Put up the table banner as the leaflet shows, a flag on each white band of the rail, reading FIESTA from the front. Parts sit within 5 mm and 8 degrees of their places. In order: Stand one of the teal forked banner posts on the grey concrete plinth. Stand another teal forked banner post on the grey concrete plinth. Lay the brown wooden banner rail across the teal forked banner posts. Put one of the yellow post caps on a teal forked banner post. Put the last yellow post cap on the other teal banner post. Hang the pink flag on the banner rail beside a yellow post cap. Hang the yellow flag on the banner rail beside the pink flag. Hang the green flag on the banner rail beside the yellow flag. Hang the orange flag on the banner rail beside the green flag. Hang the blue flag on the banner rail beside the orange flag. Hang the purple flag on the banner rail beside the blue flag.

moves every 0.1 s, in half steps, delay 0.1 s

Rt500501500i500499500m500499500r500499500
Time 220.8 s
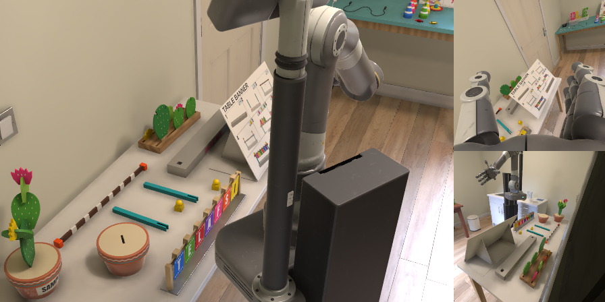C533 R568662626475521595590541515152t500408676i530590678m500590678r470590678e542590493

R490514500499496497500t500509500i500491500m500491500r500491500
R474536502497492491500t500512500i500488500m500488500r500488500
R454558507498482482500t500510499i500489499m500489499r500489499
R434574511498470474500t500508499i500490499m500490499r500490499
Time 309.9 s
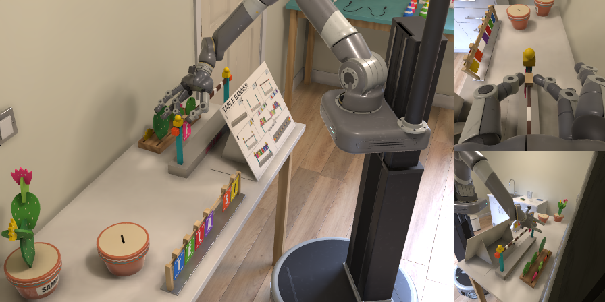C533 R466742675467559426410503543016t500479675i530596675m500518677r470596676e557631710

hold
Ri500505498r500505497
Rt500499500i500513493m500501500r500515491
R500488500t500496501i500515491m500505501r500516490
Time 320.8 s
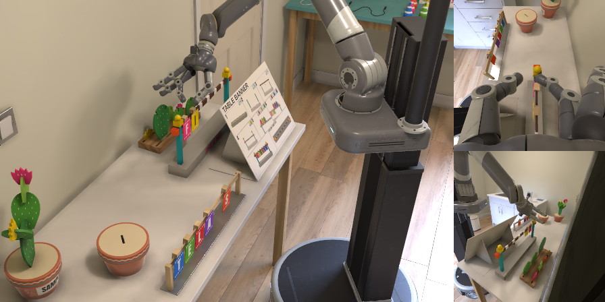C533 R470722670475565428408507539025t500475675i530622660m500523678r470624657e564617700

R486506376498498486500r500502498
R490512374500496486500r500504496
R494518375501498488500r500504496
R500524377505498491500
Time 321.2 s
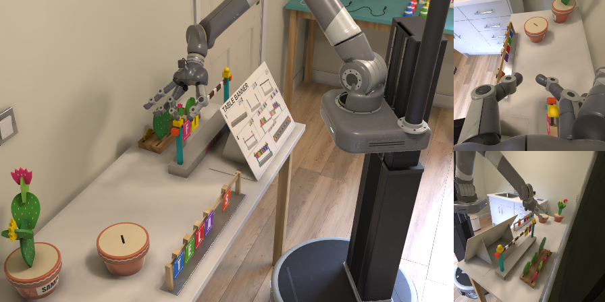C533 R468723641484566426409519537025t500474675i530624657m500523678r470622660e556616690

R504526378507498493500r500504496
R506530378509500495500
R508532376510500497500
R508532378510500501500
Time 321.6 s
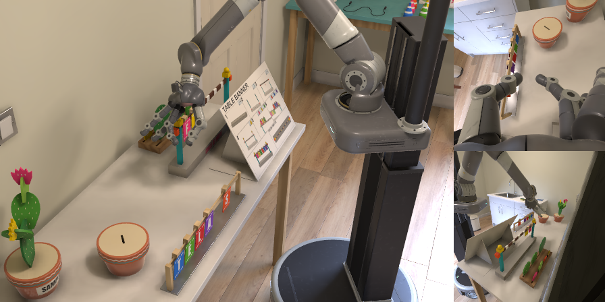C533 R468729614490570429410523536025t500474675i530624657m500523678r470622660e549616678

R510534378511500507500
R512532379511500511500
R512530379509500513500
R512532379506500517500
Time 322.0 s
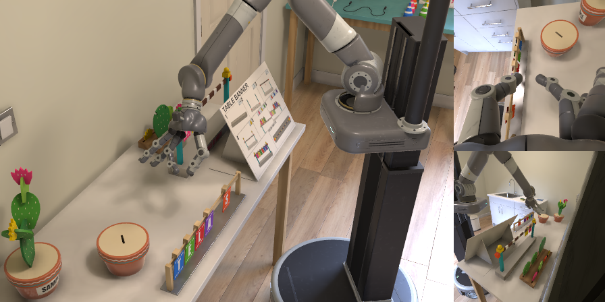C533 R471737586488575435409517537025t500474675i530624657m500523678r470622660e543617664

R514534381502500520500
R516538395498502520500
R514544411496504518500
R510548433494506513500
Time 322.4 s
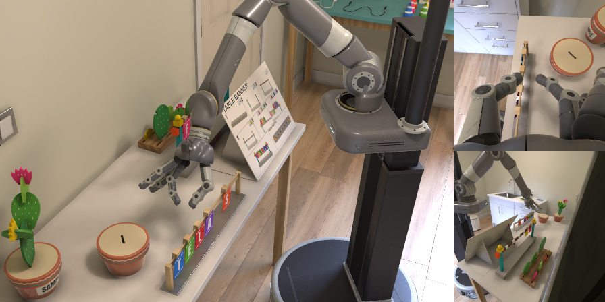C533 R474745560479574436407505537025t500474675i530624657m500523678r470622660e535624657

R505552454493508509500
R501538476
R499516492
hold
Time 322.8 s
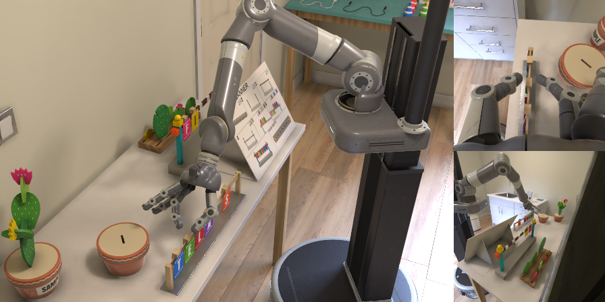C533 R476755548471570435409500541025t500474675i530624657m500523678r470622660e523644665

hold
hold
hold
hold
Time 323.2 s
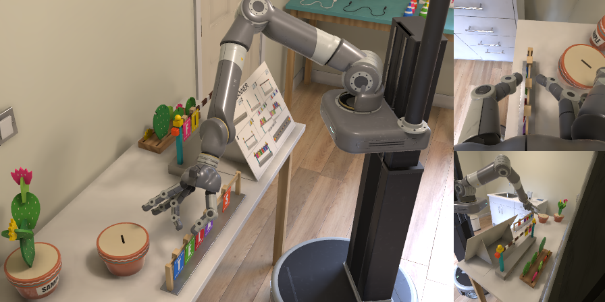C533 R476755548471570435409500541025t500474675i530624657m500523678r470622660e523645666

R500524502
R500546502
R498548502
R498538500
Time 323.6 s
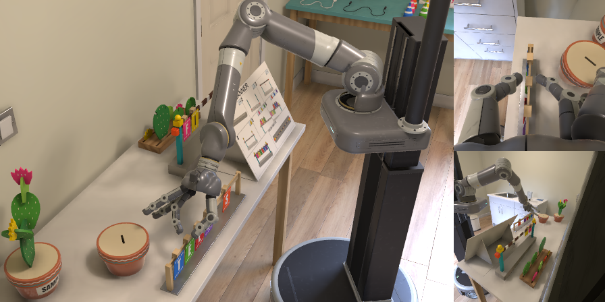C533 R476762548471570435409500541025t500474675i530624657m500523678r470622660e519653668

R500522500
hold
hold
Rt500503501m500495500r500503497
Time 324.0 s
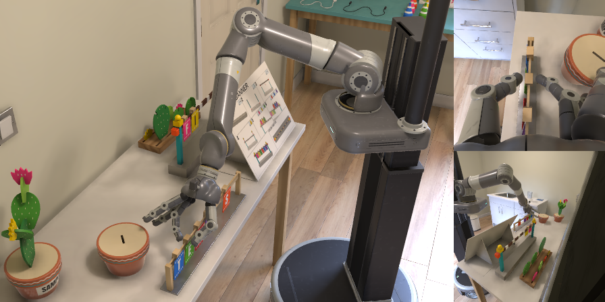C533 R476766548471570435409500541025t500474675i530624657m500523678r470622660e518657668

Rt500510501m500494500
Rt500510500m500494499
Rt500506500m500494500
Rt500503498m500493498r500503497
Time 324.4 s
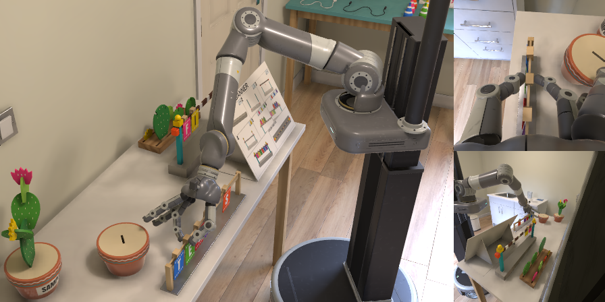C533 R476766548471570435409500541014t500481676i530624657m500518678r470621660e518657668

R500500502t500510496i500494505m500482493r500500499
Rt500516492i500493506m500474487r500496503
Rt500515493i500492506m500477489r500494505
Rt500516494i500492506m500477490r500495504
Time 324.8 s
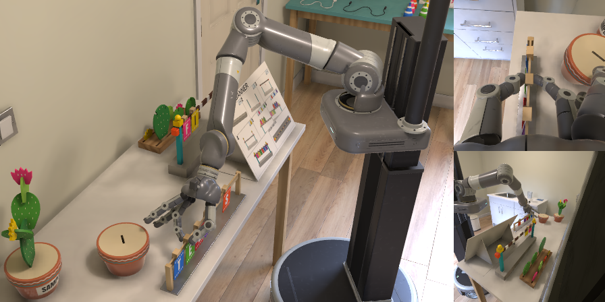C533 R476766549471570435409500541010t500482675i530619662m500515678r470615665e518657668

Rt500516493i500492506m500476489r500496503
Rt500517493i500492505m500475488
R500496500i500492505r500497502
R502478498t500516493i500492505
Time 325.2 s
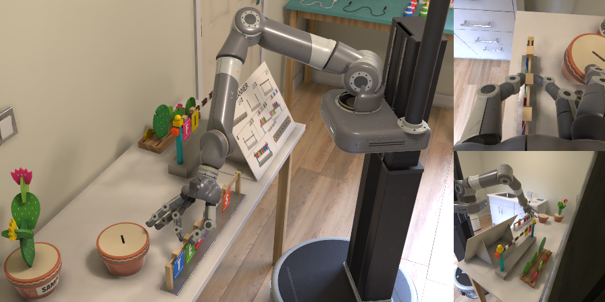C533 R476766549471570435409500541010t500482675i530608669m500515678r470610669e518656668

R506456499i500492505
R523444497i500492504m500476489r500499501
R536438498i500493503r500498501
R541426515i500495502r500499500
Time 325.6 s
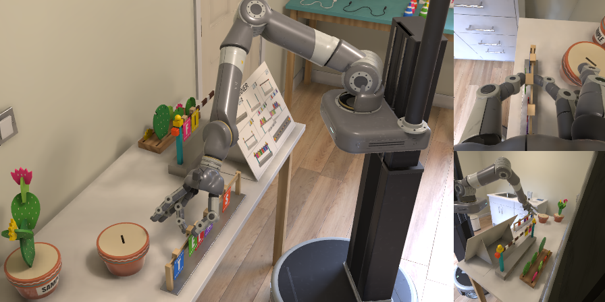C533 R479756548471570435409500541010t500483675i530599674m500515678r470609670e521648668

R538416539
R526422557502496498500i500498501
R513438566504494496500
R506446571506494497500
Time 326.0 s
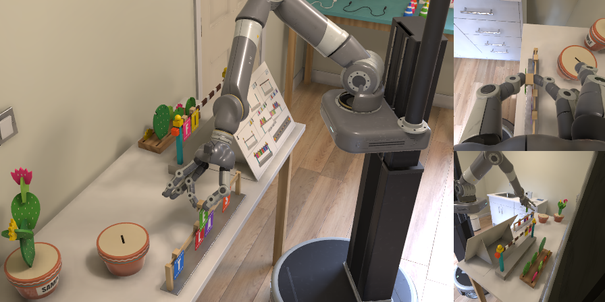C533 R486738560472571435408500540010t500483675i530595676m500515678r470602674e538623671

R502448591506494497500
R499448609507494495500e595420483
R496454618505494495500e586438492
R494460618
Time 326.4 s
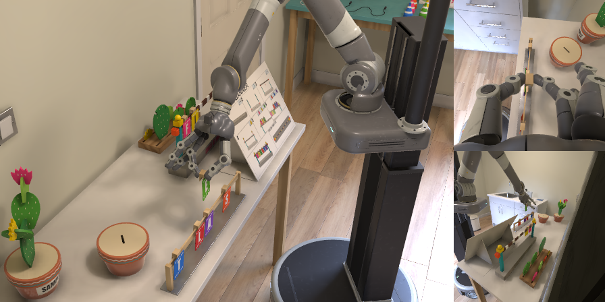C533 R486728579476574437407500537010t500483675i530595676m500515678r470602674e554609669

R494468622
R496474624500500498500
R496478624498502498500
R496484624496502500500
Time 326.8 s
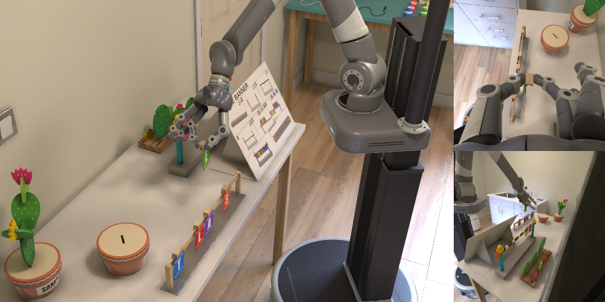C533 R485721606476574438407501537010t500483675i530595676m500515678r470602674e568602674

R497488627496504500500
R497492629496506502500
R499496627494506501500
R502500625494504501500
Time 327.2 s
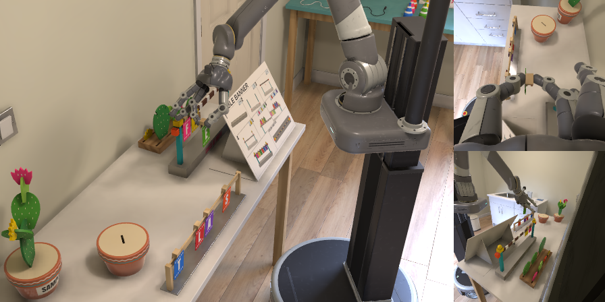C533 R485718637473572436409501541010t500483675i530595676m500515678r470602674e576602684

R502504625496504502500
R502508625496504500500
R502512623
R502518623
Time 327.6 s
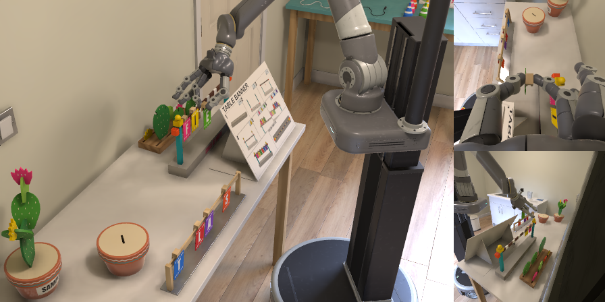C533 R485719662470570435410502543010t500483675i530595676m500515678r470602674e578605692

R502524621
R498532619e494546566
R493542616
R486548603
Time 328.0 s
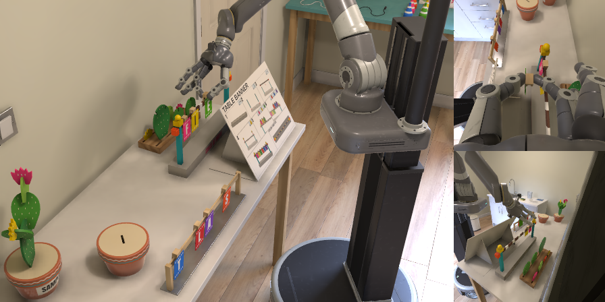C533 R484725688471570434410502543010t500483675i530595676m500515678r470602674e577613705

R479548574
R477540546
R484522520
hold
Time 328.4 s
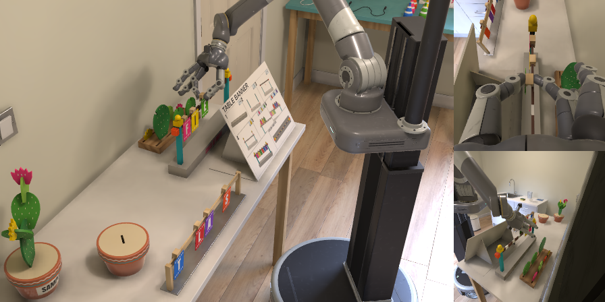C533 R480735704471569434410503543010t500483675i530595676m500515678r470602674e571627717

hold
hold
hold
hold
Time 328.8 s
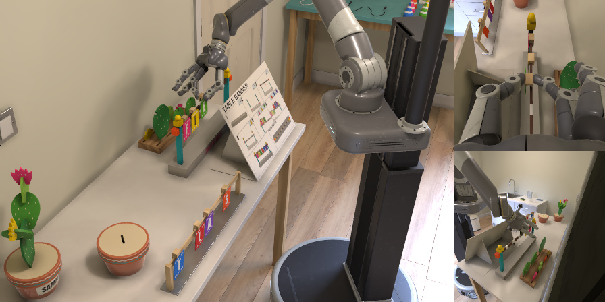C533 R480735704471570435410502543010t500483675i530595676m500515678r470602674e571626716

R498502500502500504500
R496506502505500509500
R496508502505500511500
R498508500
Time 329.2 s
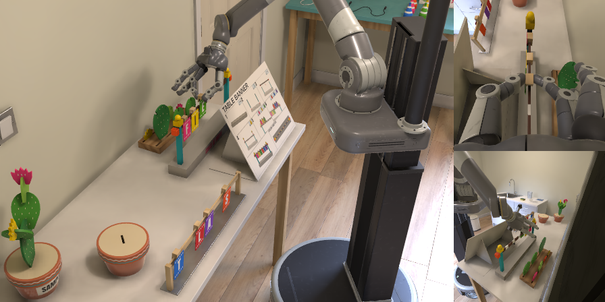C533 R479736704467570436410497543010t500483675i530595676m500515678r470602674e572626717

R498510500
R498512500
R500512500
R502510500
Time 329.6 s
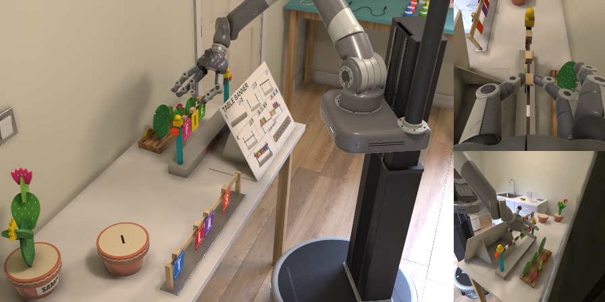C533 R479739704467569436410496543010t500483675i530595676m500515678r470602674e572628718

R500510500
R500510500
R500510500
hold
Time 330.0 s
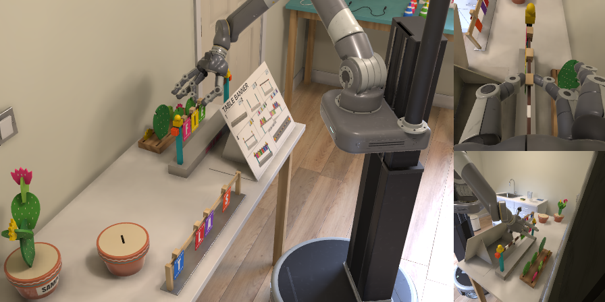C533 R479741704467570436410496543010t500483675i530595676m500515678r470602674e571629719

R500502500
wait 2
Rt500512496m500481492r500505497
Rt500504499m500493498r500502499
Rt500499500m500501500r500501500
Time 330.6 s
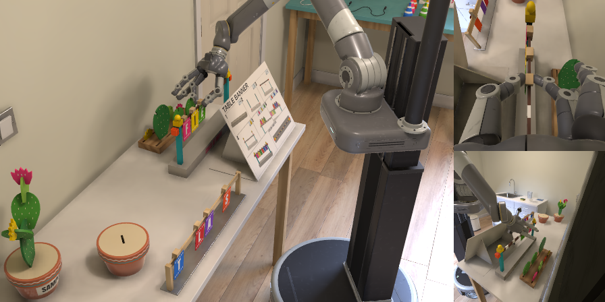C533 R479741704467570436410496543010t500482676i530595676m500516678r470602674e571629719

Rt500498500m500502500r500499500
Rt500497499m500503499
Rr500497502
Rt500498500i500505497r500501500
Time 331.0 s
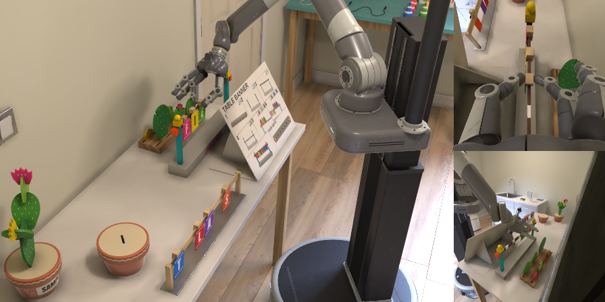C533 R479741704467570436410496543015t500480676i530595676m500518678r470601674e571629719

Ri500514493m500501500r500511493
Ri500520488
Ri500519488r500515489
Rt500499500i500514490r500510492
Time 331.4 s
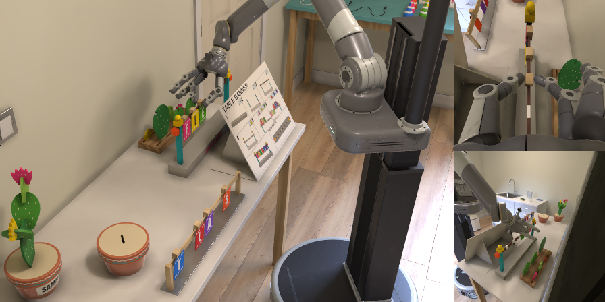C533 R479741704467570436410496543018t500478676i530611667m500520677r470609670e571629719

Ri500509493
Ri500506495r500505496
R500496500t500497500m500504501r500506495
R500478500t500497500r500513489
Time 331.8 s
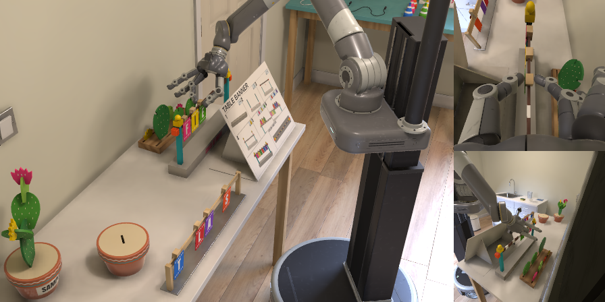C533 R479741704467570436410496543019t500477676i530622659m500520677r470613667e571629719

R500456498
R503440490
R505430478r500504496
R511426459500504496500
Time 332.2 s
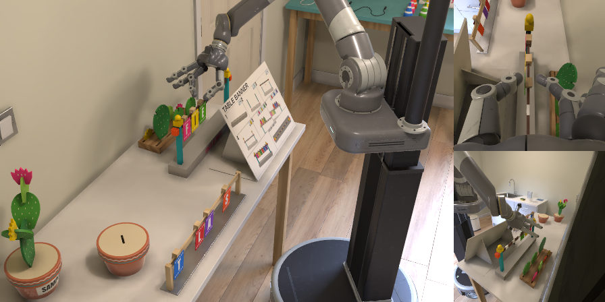C533 R479731703466570437410496543025t500475676i530624657m500523678r470623658e575621713

R519428440499506494500r500502498
R530446419497506492500r500504496
R535470407495506489500
R524484400494508497500
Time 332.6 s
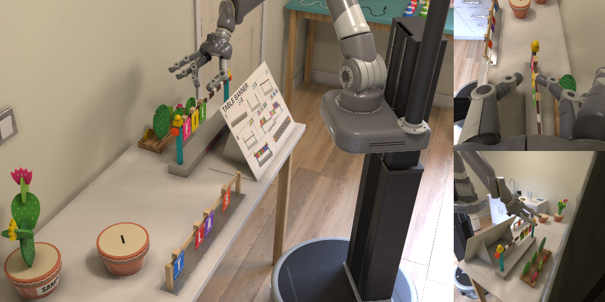C533 R483718690467571438412500547025t500475676i530624657m500523678r470622660e580610702

R510490396493510507500
R501496389492512513500
R495502385492512515500e517482474
R495508385492512515500e512492487
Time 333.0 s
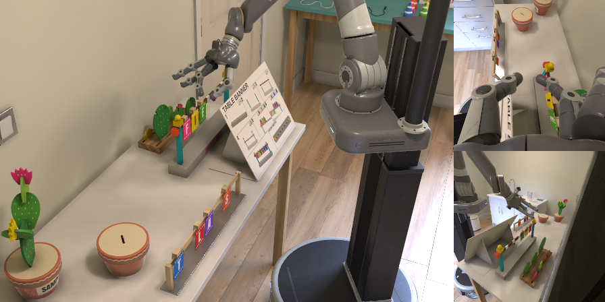C533 R487715667459567438416499554025t500475676i530624657m500523678r470622659e584602691

R499516389492510515500
R504528392494506513500
R508538394495502507500
R518550399496496504500
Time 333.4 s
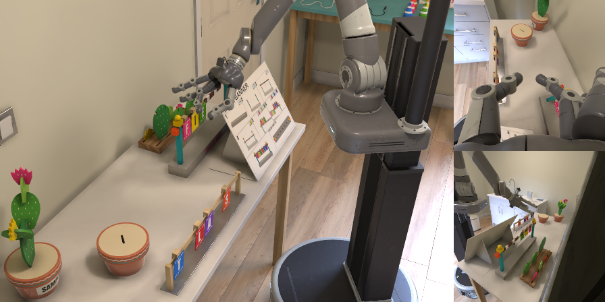C533 R487720639448559438420493560025t500475676i530624657m500523678r470622659e582603692

R525562404498492500500
R534572415500486496500
R541578424501482492500
R544584435503480490500
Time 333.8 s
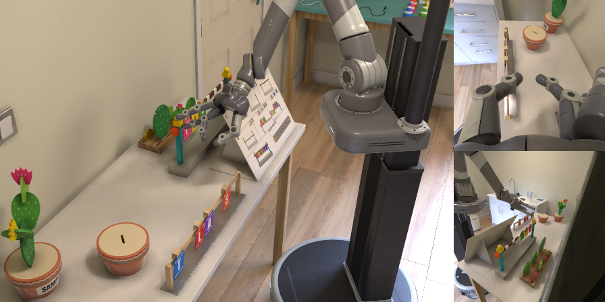C533 R494735618455559433415495553025t500475676i530624657m500523678r470622659e567615700

R541586444505482491500e420558509
R529576461507486493500e433552502
R517560478505490494500e448538496
R507534491502496496500e470520495
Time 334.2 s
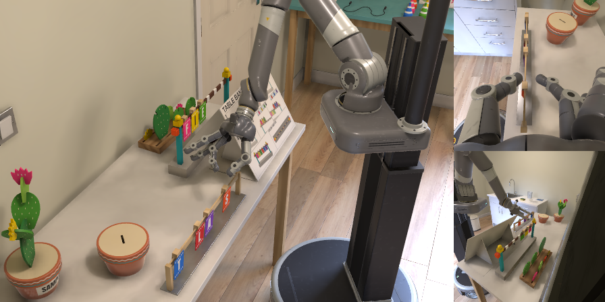C533 R501753608467563430409499542025t500475676i530624657m500523678r470622659e552627701

R502512498e491504495
Re500498498
hold
hold
